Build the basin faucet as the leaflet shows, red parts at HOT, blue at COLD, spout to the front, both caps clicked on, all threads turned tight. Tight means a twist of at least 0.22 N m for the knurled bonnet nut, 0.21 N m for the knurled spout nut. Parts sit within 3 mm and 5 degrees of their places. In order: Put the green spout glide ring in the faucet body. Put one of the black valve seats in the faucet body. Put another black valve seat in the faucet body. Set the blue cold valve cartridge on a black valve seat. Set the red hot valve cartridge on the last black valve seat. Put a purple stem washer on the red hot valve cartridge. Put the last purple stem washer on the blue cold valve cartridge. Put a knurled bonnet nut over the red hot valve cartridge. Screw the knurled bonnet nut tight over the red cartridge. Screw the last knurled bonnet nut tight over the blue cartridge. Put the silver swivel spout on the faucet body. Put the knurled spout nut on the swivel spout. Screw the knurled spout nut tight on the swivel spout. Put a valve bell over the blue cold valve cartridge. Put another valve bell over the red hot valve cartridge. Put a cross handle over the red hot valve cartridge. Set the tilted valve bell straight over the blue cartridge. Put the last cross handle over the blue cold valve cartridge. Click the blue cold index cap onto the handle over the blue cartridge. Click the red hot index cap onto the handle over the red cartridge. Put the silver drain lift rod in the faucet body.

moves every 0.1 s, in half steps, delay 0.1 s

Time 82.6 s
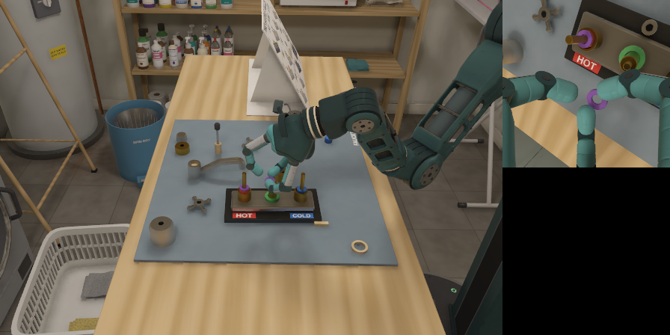C537 R511645429456590507588544484021t500482635i518510636m484509637e591648445

R565496537502520499500
R542512525502514499500
R520512512500508497500
R507506505
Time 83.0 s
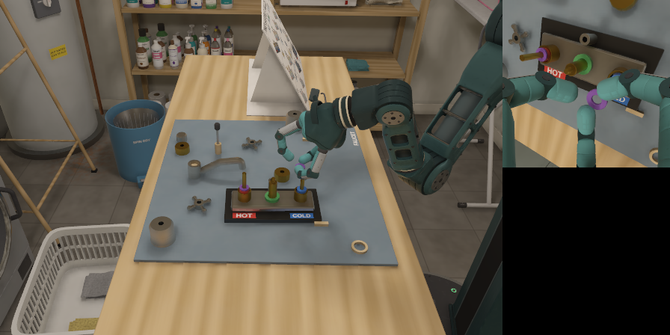C537 R525644437457589514585545471021t500482635i518510636m484509637e598653446

hold
hold
hold
hold
hold
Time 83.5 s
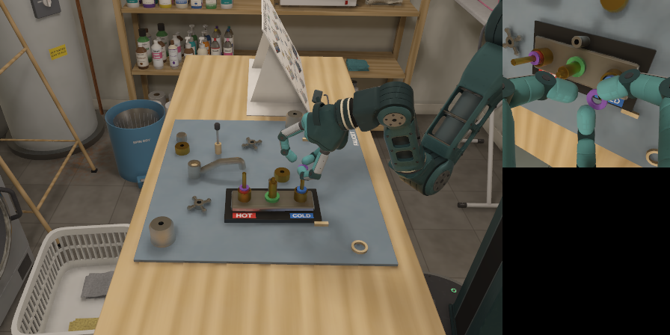C537 R526644438459590514585544470021t500482635i518510636m484509637e598653447

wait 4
R500504497
R502508496
R502508496
R502510499
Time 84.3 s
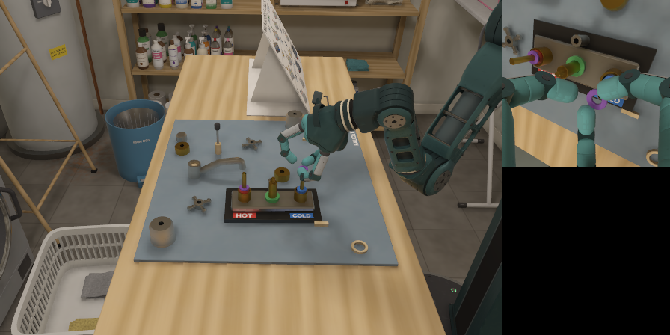C537 R526645437459590514585544470021t500482635i518510636m484509637e598653447

R500514500
R500520500
R500528500
R500534500
